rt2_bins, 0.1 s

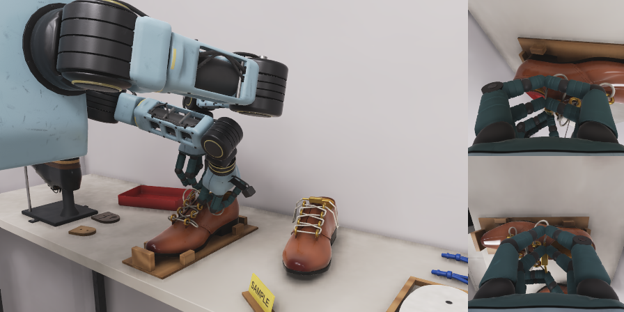R 484 13 143, 0 17 -99, 100 1 0, 0, tips 19 -7 130, 19 6 130, -19 6 131, -19 -7 130. L 488 -77 107, 45 40 -79, -89 17 -42, 0, tips 19 4 110, 19 -7 111, -19 -7 110, -19 5 110. Base. Camera -231 -683 396, 77 61 -18, 62 -79 -2

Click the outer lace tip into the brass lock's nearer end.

0 128 128 128 128 128 128 255 128 128 128 128 128 128 128 128 128 128 128 128 128 128 128 128 128 128 254 128 128 127 128 128 128 128 128 128 128 128 128 128 128 128
